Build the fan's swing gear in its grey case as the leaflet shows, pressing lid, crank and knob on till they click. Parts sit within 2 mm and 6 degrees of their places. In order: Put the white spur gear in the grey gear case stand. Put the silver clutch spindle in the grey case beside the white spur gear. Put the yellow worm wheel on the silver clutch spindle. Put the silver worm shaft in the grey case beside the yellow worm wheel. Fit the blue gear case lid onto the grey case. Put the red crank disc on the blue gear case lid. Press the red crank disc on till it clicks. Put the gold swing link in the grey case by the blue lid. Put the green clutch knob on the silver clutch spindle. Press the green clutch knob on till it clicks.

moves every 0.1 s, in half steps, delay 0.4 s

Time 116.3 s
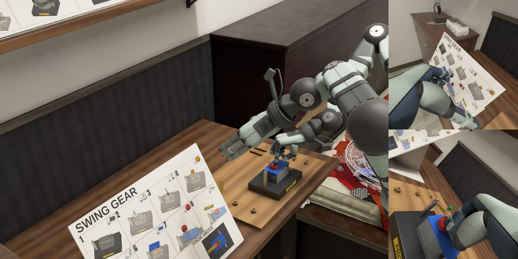C528 R551698557462592493408462506000t518537568i514541605m505537563r492534556e631618597 L516638490463566565573477564081t513510603i518411604m503411605r489410602e566595417

R501496497502500492500
R496488497504500482500
R497486495505502472500
R500484496506502467500
R501486497507502468500
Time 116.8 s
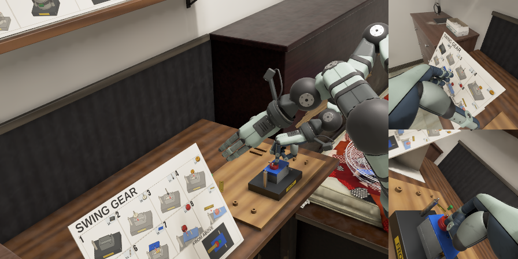C528 R551698557464593493407464506000t518537568i514541605m505537563r492534556e631616596 L515639490463567565573477565081t513510603i518411604m503411605r489410602e566595417

R500490500504502479500
hold
hold
R503500501
Ri500501500
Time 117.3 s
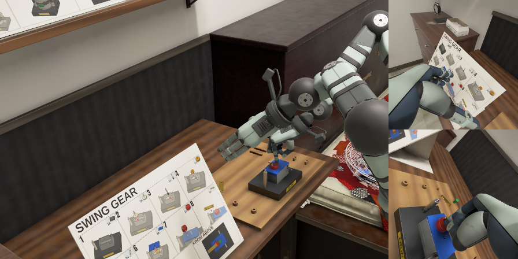C528 R550695556488599498401488506000t518537568i515540604m505537563r492534556e626604584 L515639490463567565573477564081t513510603i518411604m503411605r489410602e566595417

Rt500500506i499508502
Rt498493525i498524504
Rt496472536i497540502
Rt496457530i499543498
Rt497460514i500530496
